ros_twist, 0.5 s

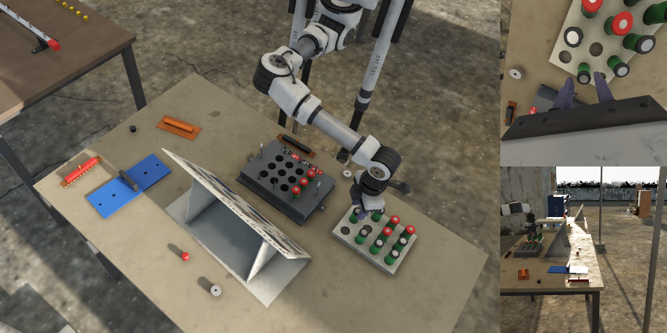R 699 264 880, 0 0 -100, 87 50 0, 38. Base. Camera 1340 180 1839, -54 -22 -81, -42 91 3

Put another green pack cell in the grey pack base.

twist: {linear: {x: 0.001, y: 0.000, z: -0.030}, angular: {x: 0.00, y: 0.00, z: 0.00}}
gripper: {position: 0.038}
cmd_vel: {linear: {x: 0.000, y: 0.000}, angular: {z: 0.000}}
